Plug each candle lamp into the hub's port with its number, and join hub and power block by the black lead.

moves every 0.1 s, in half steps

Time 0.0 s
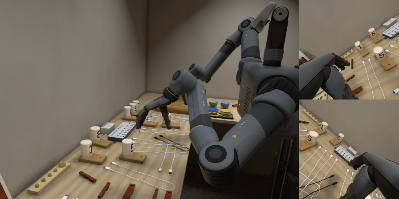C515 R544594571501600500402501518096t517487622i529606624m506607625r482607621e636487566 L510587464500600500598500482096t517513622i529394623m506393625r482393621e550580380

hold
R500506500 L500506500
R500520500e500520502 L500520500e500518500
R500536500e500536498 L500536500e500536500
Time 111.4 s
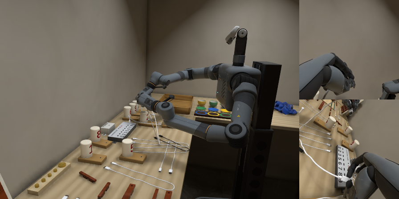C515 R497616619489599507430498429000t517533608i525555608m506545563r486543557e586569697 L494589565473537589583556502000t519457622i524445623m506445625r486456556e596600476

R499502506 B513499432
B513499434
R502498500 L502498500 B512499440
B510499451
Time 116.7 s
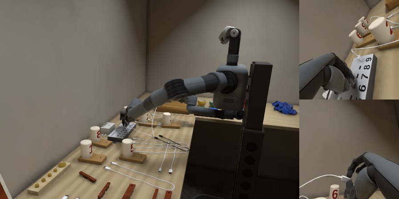C515 R527608647412546493459431560000t516534608i525555608m506545563r486543557e664626634 L467639596480597515546523414000t519457622i524445623m506445626r486456556e535560506

hold
L499512496t503471484i499513494m500520489
L499518496t503469483i499514494m500521488
L501524496t503469482i499515493
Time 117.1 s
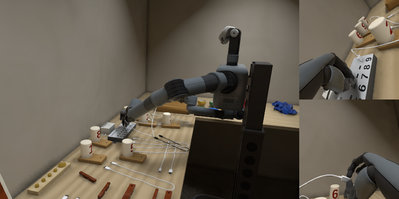C515 R527608647411546493459431560000t516534608i525555608m506545563r486543557e664626634 L467639596480597515546523414000t519456622i524446623m506445626r486456556e535560506

L501528494
L501530494
hold
L499528494
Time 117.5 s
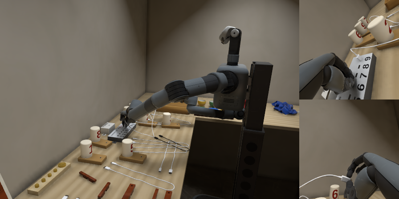C515 R527608647411546493460431560000t516534608i525555608m506545563r486543557e664626634 L467640596479597515546523414000t519456622i524445623m506445626r486456556e535562505

hold
hold
L499530494t505463476i498519491m500525485
L500534492t505462474i498520490m500526484
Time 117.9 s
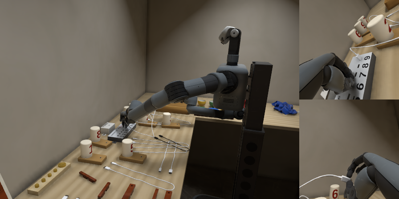C515 R527608647411546493459431560000t516534608i525555608m506545563r486543557e664626634 L467641596480597515546523414000t519456622i524445623m506445626r486456556e535562505

L500542492t505461474
Rt503512493 L500546492m500527483
L500546492
L498546492
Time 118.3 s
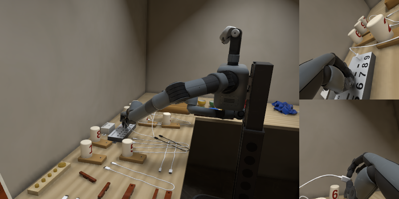C515 R528608647411546493460431560000t516534608i525555608m506545563r486543557e664626634 L467641596479596516546524415000t520454621i524445623m506444626r486456556e535564505

hold
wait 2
L497540495
L497520497
L498498498t504463476m500526484r500501501
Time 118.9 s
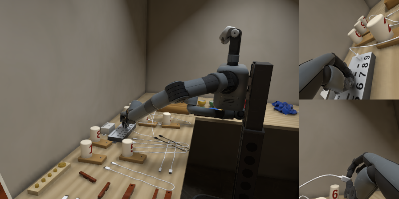C515 R527608647411546493460431560000t516534608i525555608m506545563r486543557e664626634 L467641596479597515546523414000t520455621i524445623m506444626r486456556e535563506

L498494500t502474485i499514494m500519489r500502503
Lt499496497i500501499m500503496r500503506
Lt497514502i501491501m500492499r500501505
Lt497516502i501491501m500491499r500501506
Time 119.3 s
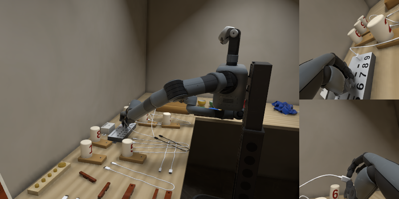C515 R526608647412546493459431560000t516534608i525555608m506545563r486543557e664626634 L466641596481597514546522414004t519461622i525441624m506440625r487459562e534561506

Lt497518502i501491501m500491499r500500506
Lt498509501i500496501m500496500
Lt500502500i500499500m500499500r500500502
L502498500t500498500m500501500
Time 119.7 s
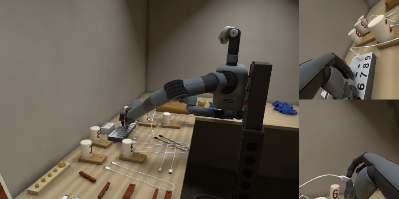C515 R526608647412546493459431560000t516534608i525555608m506545563r486543557e664626634 L466640596481597514546522414022t516473624i525435625m506434624r487459567e534560506

L502486500m500501500
L500470500t500502500i500497500m500498500
L500446500e503464493
L500434500
